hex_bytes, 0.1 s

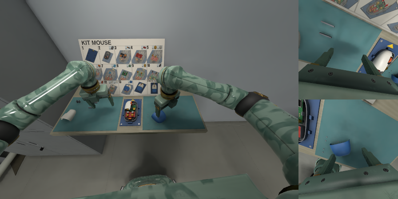R 79 430 282, 0 100 0, 80 0 61, 82. L -248 431 316, 1 100 0, 98 -1 17, 88. Base. Head -6 51. Camera 487, 0 77 63, 100 0 0

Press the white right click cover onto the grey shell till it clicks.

80080080080080080041F79F6C58057FD808A9833D800800800800800
